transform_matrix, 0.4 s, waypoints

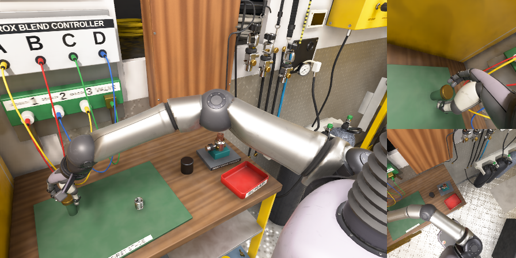R 604 154 68, 0 0 -100, 92 38 0, 44, tips 12 11 104, 20 68 105, 6 68 105, -9 34 54. Base. Camera 96 239 553, 56 -63 -54, -74 -67 3
matrix: -0.382 0.924 -0.003 0.604 0.924 0.382 -0.001 0.154 0.000 -0.003 -1.000 0.068; gripper: 0.044; thumb: 0.012 0.011 0.104; index: 0.020 0.068 0.105; middle: 0.006 0.068 0.105; ring: -0.009 0.034 0.054
base: 0.000 0.000 0.000

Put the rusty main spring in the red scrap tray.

matrix: -0.379 0.925 -0.005 0.602 0.925 0.379 -0.001 0.149 0.001 -0.005 -1.000 0.089; thumb: 0.012 0.012 0.104; ring: -0.008 0.034 0.055
